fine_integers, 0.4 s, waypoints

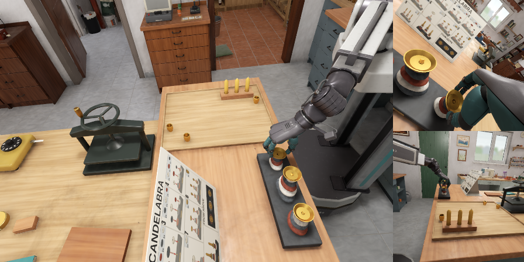R 421 480 909, 0 0 -100, 98 20 0, 46, tips 15 14 122, 23 75 123, 6 75 124, -8 28 64, -17 31 56. Base. Camera 580 977 1532, 17 -67 -72, -98 -15 -9
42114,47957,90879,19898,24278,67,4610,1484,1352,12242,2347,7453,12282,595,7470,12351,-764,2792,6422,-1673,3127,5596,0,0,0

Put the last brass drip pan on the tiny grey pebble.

41962,47730,90896,19894,24278,76,3183,1699,3416,11806,2244,6421,12131,582,6408,12088,-781,2795,6406,-1634,3139,5650,-1,11,-1
